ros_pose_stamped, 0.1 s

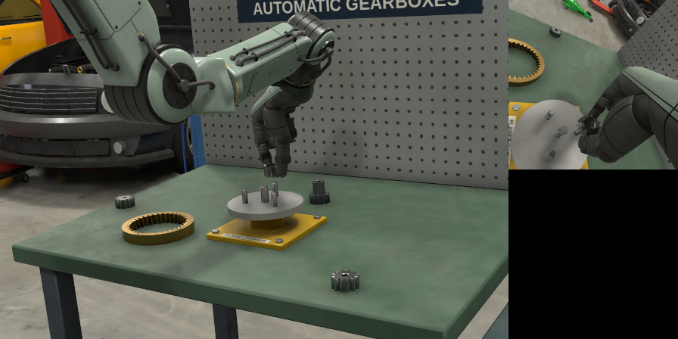R 666 66 115, -1 0 -100, 53 85 -1, 18, tips 19 31 148, 21 81 150, 8 54 76, -13 52 68. Base. Camera -439 -682 456, 79 57 -25, 56 -82 -8
pose: {position: {x: 0.6662, y: 0.0662, z: 0.1154}, orientation: {x: -0.277, y: -0.961, z: 0.002, w: 0.003}}
gripper: {position: 0.0183}
thumb: {thumb_x: 0.0195, thumb_y: 0.0306, thumb_z: 0.1482}
index: {index_x: 0.0208, index_y: 0.0814, index_z: 0.1498}
middle: {middle_x: 0.0078, middle_y: 0.0544, middle_z: 0.0761}
ring: {ring_x: -0.0134, ring_y: 0.0520, ring_z: 0.0676}
base: {forward: 0.0000, left: 0.0000, turn_left: 0.000}

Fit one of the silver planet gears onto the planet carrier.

pose: {position: {x: 0.6676, y: 0.0695, z: 0.1090}, orientation: {x: -0.252, y: -0.968, z: 0.003, w: 0.003}}
gripper: {position: 0.0032}
thumb: {thumb_x: 0.0206, thumb_y: 0.0474, thumb_z: 0.1442}
index: {index_x: 0.0230, index_y: 0.0649, index_z: 0.1456}
middle: {middle_x: 0.0078, middle_y: 0.0540, middle_z: 0.0763}
ring: {ring_x: -0.0134, ring_y: 0.0521, ring_z: 0.0676}
base: {forward: 0.0002, left: 0.0000, turn_left: 0.001}
